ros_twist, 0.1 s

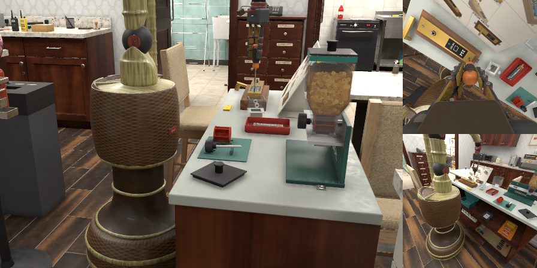R 488 207 1000, -1 0 -100, 82 -58 0, 31. Base. Camera 1109 -1416 1241, -45 83 -33, 88 48 0

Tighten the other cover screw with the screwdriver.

twist: {linear: {x: -0.008, y: 0.003, z: 0.001}, angular: {x: 0.01, y: 0.01, z: -2.02}}
gripper: {position: 0.000}
cmd_vel: {linear: {x: 0.000, y: 0.000}, angular: {z: 0.00}}
